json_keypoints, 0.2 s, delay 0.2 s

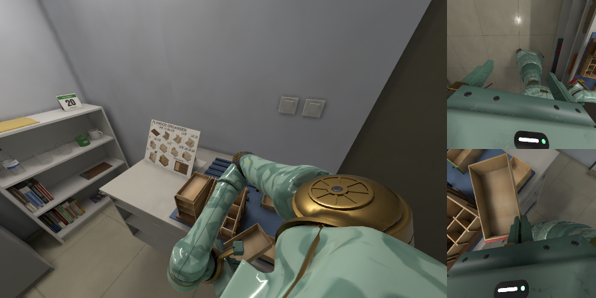R 172 -241 127, -31 -54 -79, -90 43 6, 2. L 402 219 461, 0 0 -100, 0 -100 0, 110. Base. Head -51 33. Camera 95 -70 662, 52 -66 -54, -78 -62 0
{"right": {"points": [209.5, -176.6, 221.1, 182.4, -245.9, 126.3, 162.3, -236.2, 127.6]}, "left": {"points": [402.5, 218.8, 580.8, 402.2, 154.0, 460.7, 402.2, 284.0, 460.9]}, "base": [0.0, 0.0, 0.000], "head": [-0.898, 0.574]}

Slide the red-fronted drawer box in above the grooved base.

{"right": {"points": [278.0, -115.0, 203.0, 258.7, -176.8, 101.5, 239.3, -172.8, 104.8]}, "left": {"points": [402.5, 218.9, 580.8, 402.2, 153.9, 460.8, 402.2, 283.9, 460.8]}}
